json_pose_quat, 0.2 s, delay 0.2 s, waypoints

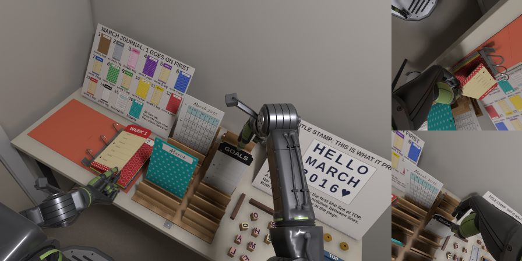R 548 -331 269, -12 9 -99, 99 0 -12, 16, tips 15 31 124, 23 62 125, 6 62 125, -10 40 66, -22 39 60. L 373 -19 70, 100 -8 -3, 4 8 100, 0, tips 16 -41 123, 22 -53 125, 6 -50 125, -10 -43 55, -22 -42 51. Base. Camera 62 -296 824, 62 13 -77, 42 -89 19
{"right": {"position": [0.548, -0.331, 0.269], "rotation": [0.075, -0.707, -0.704, 0.011], "gripper": 0.016, "thumb": [0.015, 0.031, 0.124], "index": [0.023, 0.062, 0.125], "middle": [0.006, 0.062, 0.125], "ring": [-0.010, 0.040, 0.066], "little": [-0.022, 0.039, 0.060]}, "left": {"position": [0.373, -0.019, 0.070], "rotation": [0.531, 0.507, 0.509, 0.450], "gripper": 0.000, "thumb": [0.016, -0.041, 0.123], "index": [0.022, -0.053, 0.125], "middle": [0.006, -0.050, 0.125], "ring": [-0.010, -0.043, 0.055], "little": [-0.022, -0.042, 0.051]}, "base": [0.000, 0.000, 0.000]}

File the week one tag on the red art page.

{"right": {"position": [0.549, -0.331, 0.268], "rotation": [0.076, -0.707, -0.704, 0.011], "ring": [-0.010, 0.041, 0.066], "little": [-0.021, 0.039, 0.060]}, "left": {"position": [0.377, -0.021, 0.068], "rotation": [0.529, 0.513, 0.501, 0.453], "thumb": [0.011, -0.073, 0.105], "index": [0.020, -0.038, 0.118], "middle": [0.004, -0.034, 0.115]}}
